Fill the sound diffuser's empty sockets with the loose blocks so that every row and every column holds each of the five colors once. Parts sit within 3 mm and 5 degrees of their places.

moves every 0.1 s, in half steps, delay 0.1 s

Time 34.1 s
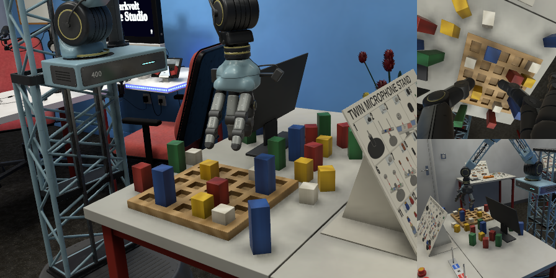C519 R514588519500600499463499407049t500463676i530624657m500535678r470624657e478437592

R597508529500478500500
R601514515500480500500
R602520500502480499500
R599524489502482499500
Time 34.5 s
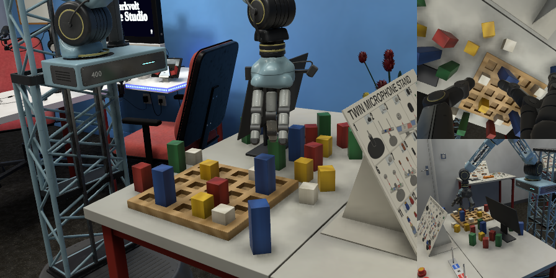C519 R536590524499600499479499402049t500463676i530624657m500535678r470624657e485442596

R594532480499484498500
R591538476499486498500
R577546477499488498500
R558550478499490498500
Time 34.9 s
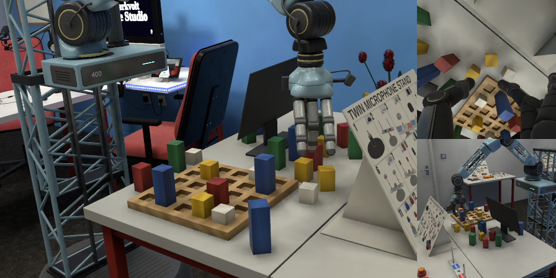C519 R556598520499600500491500400049t500463676i530624657m500535678r470624657e495456591

R533544486
R514534491499498496500
R503518497
hold
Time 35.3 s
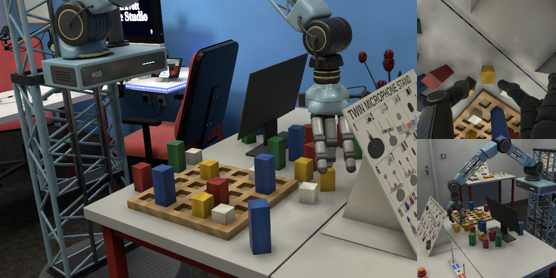C519 R562607518500600500495500400049t500463676i530624657m500535678r470624657e500467587

hold
hold
R501512496500498500500
R501526496t500502500m500498500
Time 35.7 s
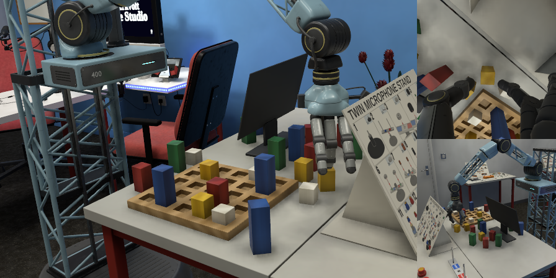C519 R562607518500600499495499400049t500463676i530624657m500535678r470624657e500467587

R501532496t500505500m500495500
R499526498
R498518501t500505500m500495500
R500510500t500505500m500495500
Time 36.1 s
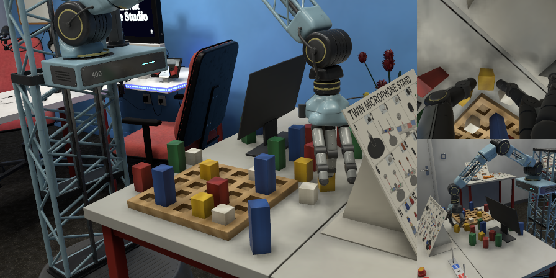C519 R563613517500600500496500400041t500466676i530624657m500531678r470624657e502471585

R500504500t500505500m500495500
Rt500505500m500495500
Rt500502500m500499500
R500496500t500508498i500498502m500488496r500498502
R500482500t500516494i500494505m500475490r500494505
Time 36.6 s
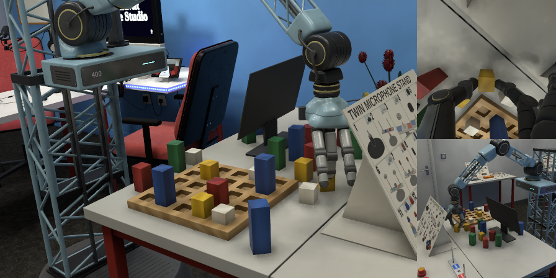C519 R563614517500600500496500400033t500471676i530624657m500527678r470624657e502472585

R500462500t500523491i500493506m500465485r500493506
R498434501i500492506m500467486r500492506
R498414501t500522492i500492506m500466486r500492506
R500400500i500492506r500492506
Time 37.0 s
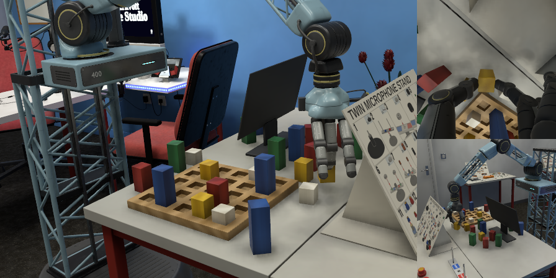C519 R563606517500600500496500400029t500472675i530618663m500525677r470618663e500467586

R500396500i500492505r500492505e478452523
R495396497i500492505r500492505e475452522
R485400492500504500500i500492505r500492505e472452517
R463412480500512500500i500492505r500492505
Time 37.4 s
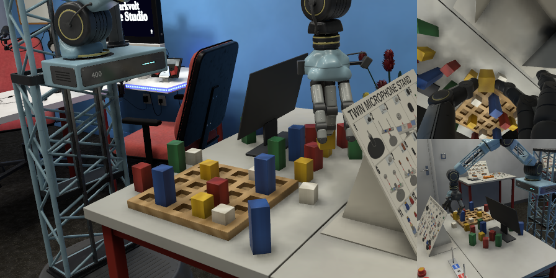C519 R562584517501600499496499400029t500472675i530608669m500525677r470608669e494455591

R443432469498518499500i500492505r500492505
R424464458497524497500
R413492455495528497500
R410516452495530497500
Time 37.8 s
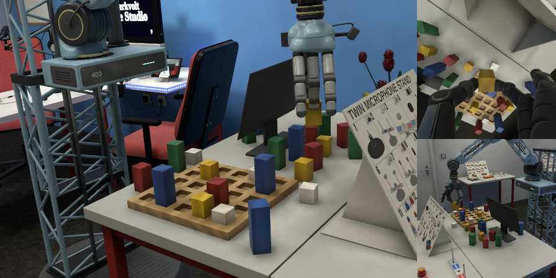C519 R551569511502600497483498401029t500472675i530599675m500525677r470599675e486445593

R413530455495530497500
R418542456493528498500
R420550456494526500500
R425558460494526500500
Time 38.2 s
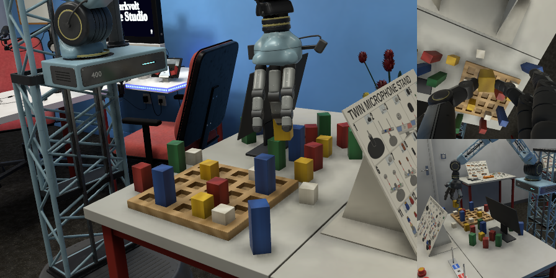C519 R532575501503600493462494408029t500472675i530598675m500525677r470598675e481442590

R428564461494524500500
R431570465494522500500
R438574469494520500500
R451574475496516499500
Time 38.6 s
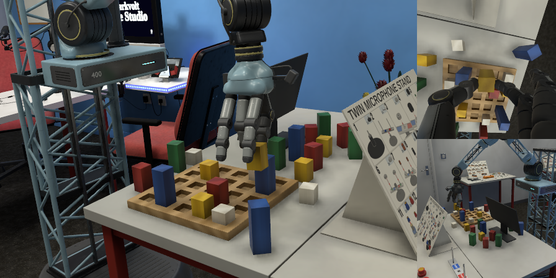C519 R517589492502599488446491417029t500472675i530598675m500525677r470598675e482446583

R463568482496512499500
R478554488498508499500
R493536496
R498518499
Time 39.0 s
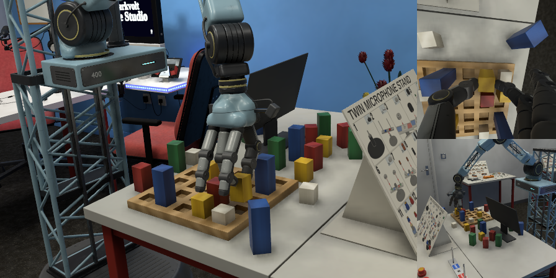C519 R508604488501599486438490422029t500472675i530598675m500525677r470598675e483453576

R500504500498500501500
hold
hold
R494504502
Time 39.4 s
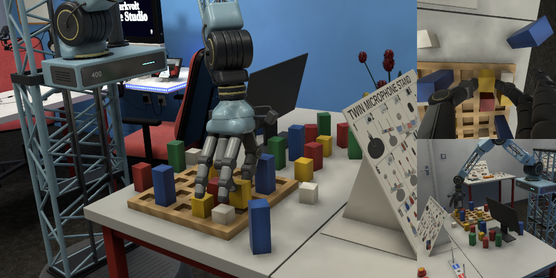C519 R508606488501599485437489423029t500472675i530598675m500525677r470598675e484454575

R492508500498500501500
R494508502
R499508502
R499508502
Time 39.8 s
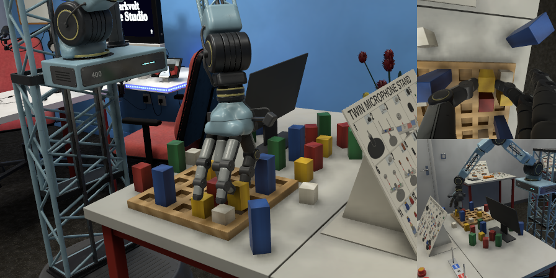C519 R507607488501599484437488423029t500472675i530598675m500525677r470598675e484454575

R499506502
R499502509
R499502511
R501504502506500500500
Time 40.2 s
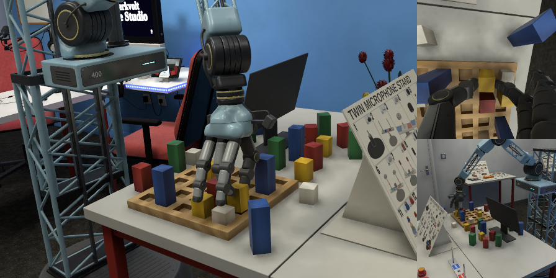C519 R507609489501599484437488423029t500472675i530598675m500525677r470598675e484454575

R501506496513500500500
R501510489517500501500
R501510489517500501500e501528470
R501510491515500502500
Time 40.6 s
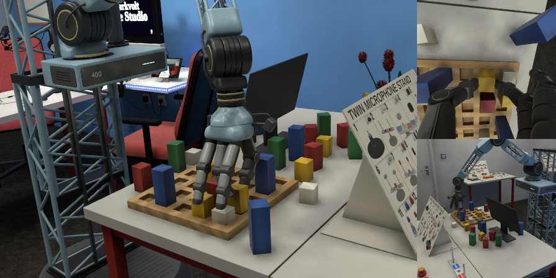C519 R507609488500600491437493422029t500473675i530598675m500525677r470598675e484457571

R502506493511500501500
R499504496
hold
hold
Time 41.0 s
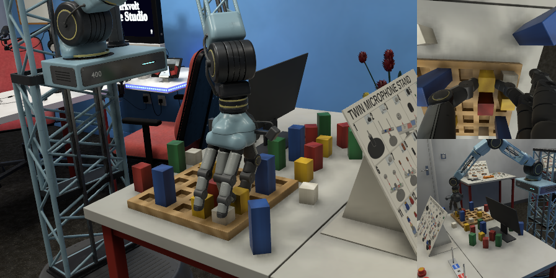C519 R507611487499600499437499422029t500473675i530598675m500525678r470598675e484461568

R500498500
Rt500516494m500474490
Rt500506498m500491497
Rt500499500m500500501
Rm500501500
Rt500499500
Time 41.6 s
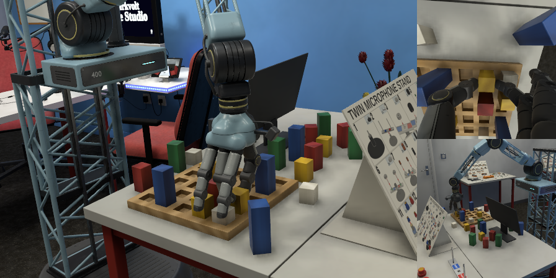C519 R507611487500600499437499422032t500472675i530598675m500527678r470598675e484461567

Rt500499500m500500499
Rt500497500m500502500
Rt500497500m500502500
hold
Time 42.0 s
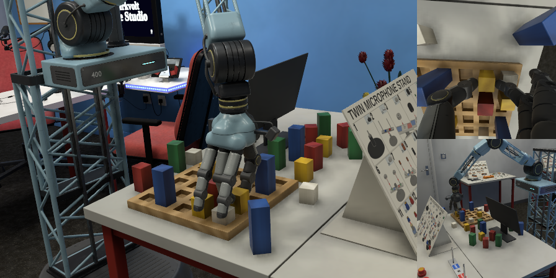C519 R507611487500600499437499422035t500470675i530598675m500528678r470598675e484461567

Rt500499500i500506497r500506497
R500496500i500515491m500501500r500515491
R500482500t500499500i500515490m500501500r500515490
R502464501t500498500i500514491m500502500r500514491
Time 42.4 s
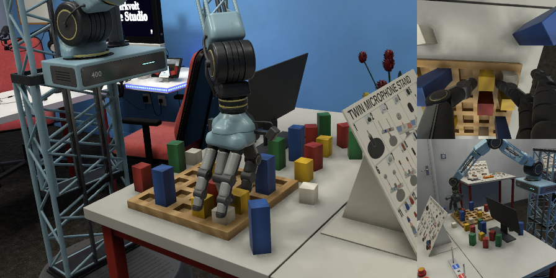C519 R507611487500600499437499422039t500468676i530603673m500530678r470603673e484461567

R507440504t500495500i500513490m500505500r500513490
R519426507500498500500i500511491m500505500r500511491
R541426512500494500500
R565440522500492500500t500498500i500504496r500504496
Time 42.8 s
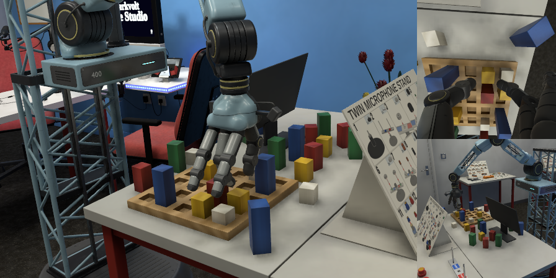C519 R509599487500600499438499422046t500464676i530620661m500534678r470620661e482454572

R582468527502490501500
R591492531502490501500
R590516529502490499500
R588530529500488500500r500501500
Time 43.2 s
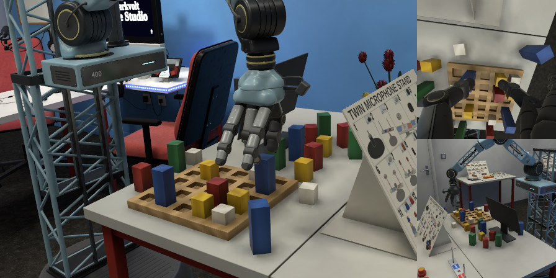C519 R525591493500600499443499418049t500463676i530624657m500535678r470624657e486454579

R583542527500490500500
R577552527500492500500
R561558521501492498500
R545558516501494498500
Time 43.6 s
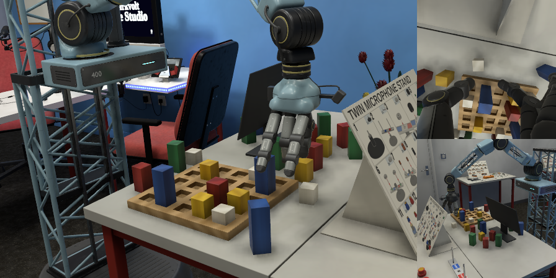C519 R543599499499600500449499414049t500463676i530624657m500535678r470625656e495464580

R525546507
R512534505
R502516501
hold
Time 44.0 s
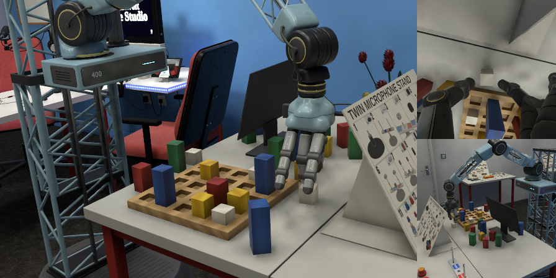C519 R550610501499600501452500412049t500463676i530624657m500535678r470625657e499472579

hold
R498500501
R498504501500498500500
R498516501498496501500
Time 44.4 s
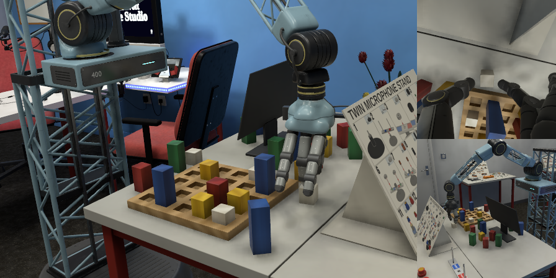C519 R550610501500600500452500412049t500463676i530624657m500535678r470625657e499472579

R499530498498494501500t500501500m500498500
R499534498500494500500t500505500m500495500
R498530499
R499518498m500495500
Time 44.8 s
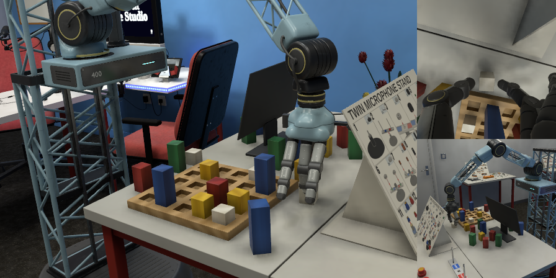C519 R550616501499600500455500411047t500464676i530624657m500534678r470625657e500475577

R500508500t500504500m500495500
R500504500t500504500m500495500
Rt500504500m500495500
Rt500504500m500495500
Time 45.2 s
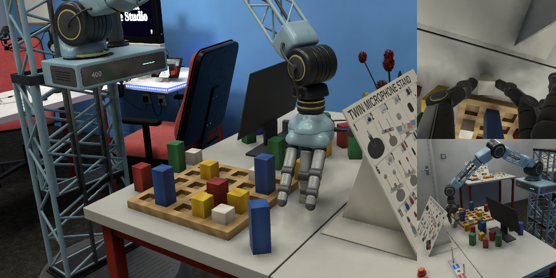C519 R550618501500600500455500410036t500469676i530624657m500528678r470625657e500476577

R500496500t500503499m500494498
R498480501t500511496i500497503m500481493r500496503
R496460499500496500500t500519493i500494505m500469487r500493506
R484434490498488501500t500522492i500492506m500467485r500493506
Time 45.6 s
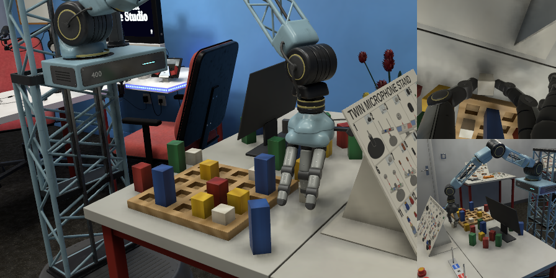C519 R550617501500600500455500411031t500470675i530624657m500525678r470624658e500475577

R470418478499480502500t500522492i500492506m500467485r500492506e475450506
R450420467499474502500i500492506r500492506
R431432460499468504500i500492505r500492506
R418444456499466504500i500492505r500492505
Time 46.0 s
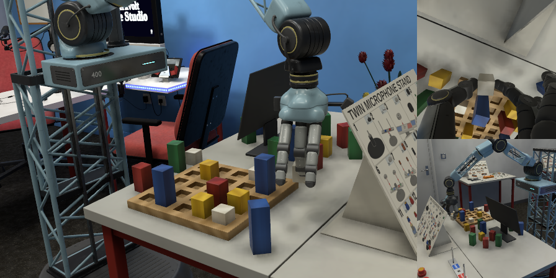C519 R544601497499600498468498405029t500472675i530615664m500524677r470614665e494465578

R412454458499464504500i500492505r500492505
R408468467497464505500i500493504r500492505
R410478479497464505500i500493504r500492504
R412486493497464505500i500493504
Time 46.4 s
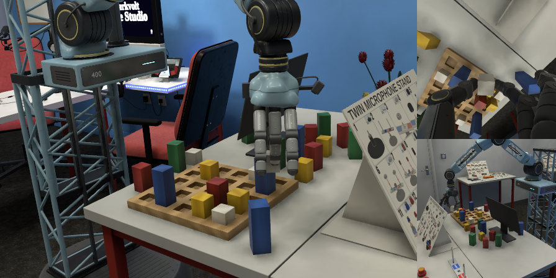C519 R525591488497600496495496400029t500472675i530605670m500524677r470605671e483454573

R416492505497462503500
R420498520497462503500i500495503r500495502
R425502534497464503500i500495503
R434510550497464503500
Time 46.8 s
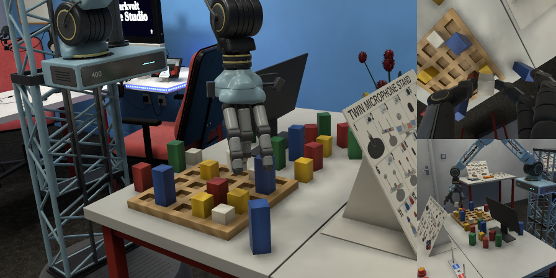C519 R507590489497600493523494403029t500472675i530599674m500524677r470598674e472444572

R437516561497464503500
R446522575497464503500
R450526584497464503500
R457534591496464501500
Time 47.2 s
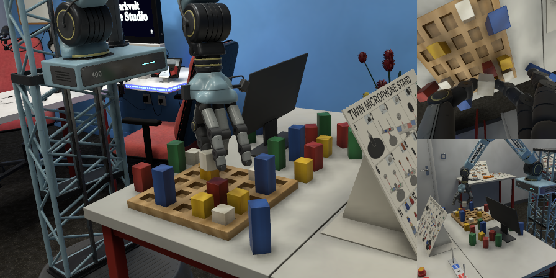C519 R493593501498599489549491413029t500472675i530595676m500524677r470595676e463435576

R463540591496464501500
R473546583499468502500
R482546570499472502500
R490542543498478501500
